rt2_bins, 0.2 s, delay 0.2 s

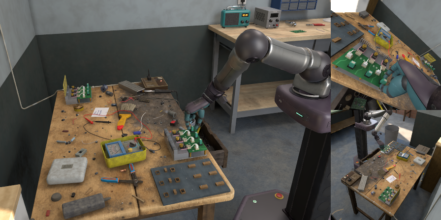R 466 -184 55, 8 0 -100, 99 -9 8, 8, tips 16 31 125, 15 63 126, 7 44 69, -10 41 61, -22 40 56. Base. Camera 860 867 714, -22 -86 -46, -97 25 -1

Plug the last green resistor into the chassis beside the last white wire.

0 128 128 134 128 129 130 234 128 128 128 128 128 128 128 128 129 128 128 129 128 128 128 128 128 128
